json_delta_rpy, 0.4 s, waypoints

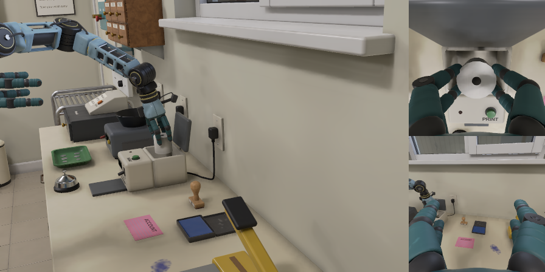R 453 -27 1291, 57 82 -7, 82 -57 0, 112, tips 19 -66 131, 19 66 131, -19 66 131, -19 -66 131. L 406 561 1009, 15 16 -98, 70 -71 0, 43, tips 19 30 130, 19 -30 131, -19 -30 131, -19 29 131. Camera 1165 -709 1447, -41 87 -29, 91 41 -5

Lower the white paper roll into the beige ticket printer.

{"right": {"position": {"x": 0.1, "y": 0.4, "z": 0.0}, "rotation": {"roll": 0.1, "pitch": -0.1, "yaw": 0.0}}, "left": {"position": {"x": 0.5, "y": -0.7, "z": -62.1}, "rotation": {"roll": 0.0, "pitch": -0.1, "yaw": 0.0}, "grip": 0.26, "thumb": {"thumb_x": -0.4, "thumb_y": -13.3, "thumb_z": -3.3}, "index": {"index_x": 0.0, "index_y": 21.2, "index_z": -6.3}, "middle": {"middle_x": 0.0, "middle_y": 22.2, "middle_z": -6.3}, "ring": {"ring_x": 0.0, "ring_y": -20.1, "ring_z": -5.6}}}
